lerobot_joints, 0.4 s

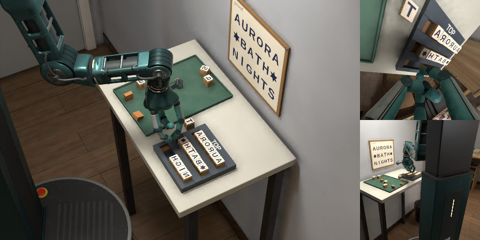R joints 10 6 96 11 -109 60, 423 -96 72, 18 -43 -89, 35 -81 46, 14, tips 0 30 105, 7 4 152, -8 5 152. Torso joints 791. Base. Camera 391 -1190 1357, 4 67 -74, 100 -8 -2
{"j1.pos": 9.7, "j2.pos": 5.6, "j3.pos": 96.3, "j4.pos": 10.9, "j5.pos": -108.7, "j6.pos": 60.2, "grip.pos": 10, "thumb_x.pos": 0.0, "thumb_y.pos": 29.6, "thumb_z.pos": 105.3, "index_x.pos": 6.6, "index_y.pos": 3.8, "index_z.pos": 151.9, "middle_x.pos": -8.0, "middle_y.pos": 4.6, "middle_z.pos": 152.1, "t1.pos": 791.3, "forward.pos": 0.0, "left.pos": 0.0, "turn_left.pos": 0.0}

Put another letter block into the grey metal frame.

{"j1.pos": 9.8, "j2.pos": 5.6, "j3.pos": 96.4, "j4.pos": 11.0, "j5.pos": -108.7, "j6.pos": 60.0, "grip.pos": 22, "thumb_x.pos": 0.0, "thumb_y.pos": 29.6, "thumb_z.pos": 105.8, "index_x.pos": 20.9, "index_y.pos": 12.3, "index_z.pos": 152.6, "middle_x.pos": -22.4, "middle_y.pos": 13.2, "middle_z.pos": 152.8, "t1.pos": 791.3, "forward.pos": -0.1, "left.pos": 0.0, "turn_left.pos": 0.0}
